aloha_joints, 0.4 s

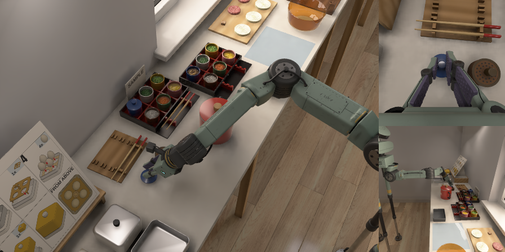R joints 13 97 -100 91 -118 67 75, 841 320 40, 57 13 -81, 21 -98 0, 16. Torso joints 601. Base. Camera 335 884 1247, 32 -52 -79, -84 -54 1
[0.229, 1.693, -1.745, 1.584, -2.060, 1.166, 1.306, 0.13, 0.601, 0.000, 0.000, 0.000]

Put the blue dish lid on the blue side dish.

[0.301, 1.785, -1.682, 1.620, -1.951, 1.191, 1.238, 0.09, 0.601, 0.000, 0.000, 0.000]
